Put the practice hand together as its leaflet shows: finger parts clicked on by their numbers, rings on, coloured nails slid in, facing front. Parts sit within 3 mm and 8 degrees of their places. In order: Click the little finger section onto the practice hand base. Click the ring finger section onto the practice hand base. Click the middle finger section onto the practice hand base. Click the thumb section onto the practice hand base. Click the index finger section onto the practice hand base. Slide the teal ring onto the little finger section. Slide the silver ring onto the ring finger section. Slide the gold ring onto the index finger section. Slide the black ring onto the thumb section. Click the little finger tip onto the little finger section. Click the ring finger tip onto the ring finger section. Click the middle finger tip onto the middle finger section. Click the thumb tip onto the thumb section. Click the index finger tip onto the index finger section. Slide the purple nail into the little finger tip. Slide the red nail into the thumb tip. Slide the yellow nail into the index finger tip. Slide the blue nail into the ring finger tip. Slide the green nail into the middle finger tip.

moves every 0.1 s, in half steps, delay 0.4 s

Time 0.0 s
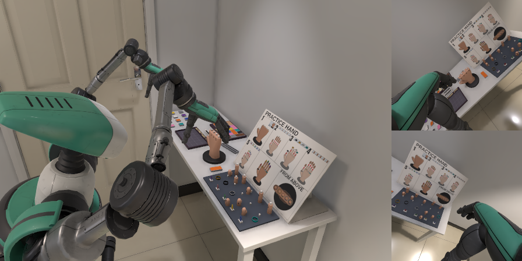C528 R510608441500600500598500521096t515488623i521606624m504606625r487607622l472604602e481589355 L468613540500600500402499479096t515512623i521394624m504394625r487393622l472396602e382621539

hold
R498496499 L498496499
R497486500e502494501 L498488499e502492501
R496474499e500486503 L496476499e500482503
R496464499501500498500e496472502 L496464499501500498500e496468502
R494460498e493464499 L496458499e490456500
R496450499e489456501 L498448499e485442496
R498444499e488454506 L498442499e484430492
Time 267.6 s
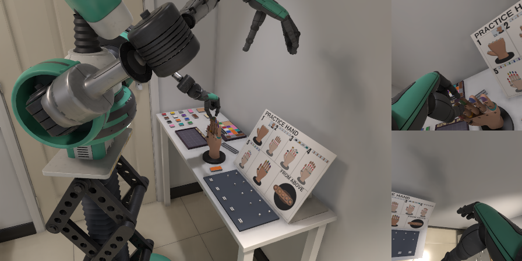C528 R552543448500600500600500495096t515488623i521606624m504606625r487607622l472604602e490527379 L525644557516598510419519444005t515467625i516438626m506456574r490459566l478461559e432562579

L426494548492514516500
L425502549492516516500
L431514544493514515500e450456475
L444522538495512511500e469470482
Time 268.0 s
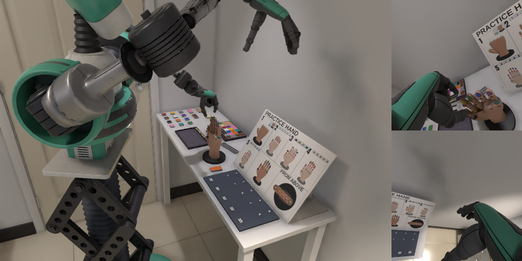C528 R552543448500600500600500495096t515488623i521606624m504606625r487607622l472604602e490527379 L519641560513599507416515447026t515482625i515424626m506456574r490460566l478461559e426558578

L462528525497508508500
L479526515498504506500
L491518506
hold
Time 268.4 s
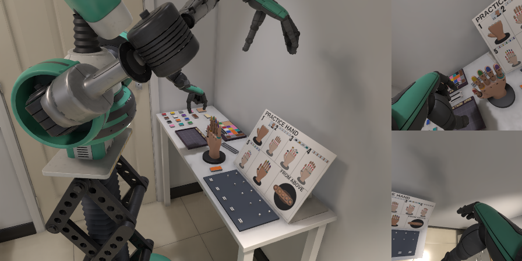C528 R551543448500600500600500495096t515488623i521606624m504606625r487607622l472604602e490527379 L506642568504600502411505455039t515490625i515416626m506456574r490460566l479461559e413548573

L498500499
hold
hold
L500500500
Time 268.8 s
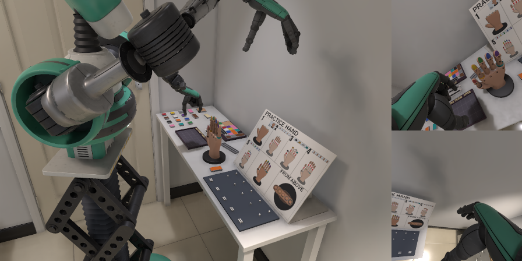C528 R552543448500600500600500495096t515488623i521606624m504606625r487607622l472604602e490527379 L501647572500600501409500458039t515491625i515416626m506456574r490460566l479461559e412546572

hold
hold
hold
hold
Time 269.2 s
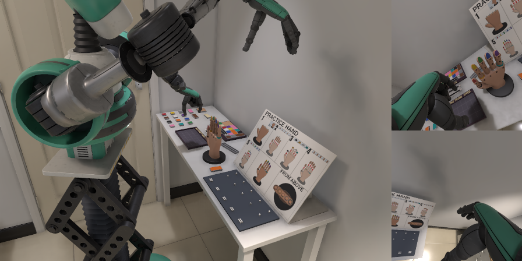C528 R552543448500600500600500495096t515488623i521606624m504606625r487607622l472604602e490527379 L500647572500600501409500458039t515491625i515416626m506456574r490460566l479461559e411546572

hold
hold
hold
hold
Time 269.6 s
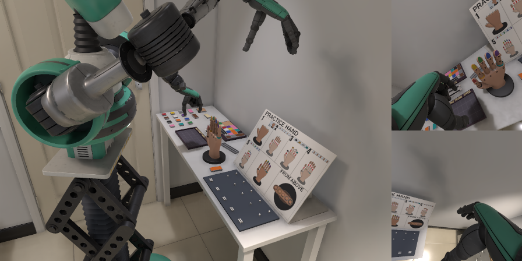C528 R552543448500600500600500495096t515488623i521606624m504606625r487607622l472604602e490527379 L500647572500600501409500458039t515491625i515416626m506456574r490460566l479461559e412546572

hold
hold
hold
hold
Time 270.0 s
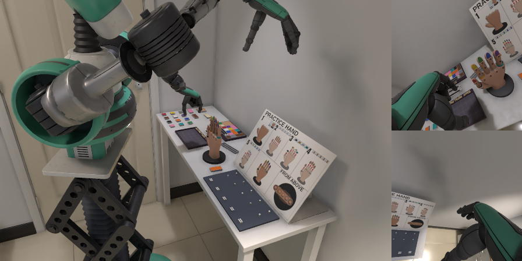C528 R552543448500600500600500495096t515488623i521606624m504606625r487607622l472604602e490527379 L500647572500600501409500458039t515491625i515416626m506456574r490460566l479461559e412546572

done
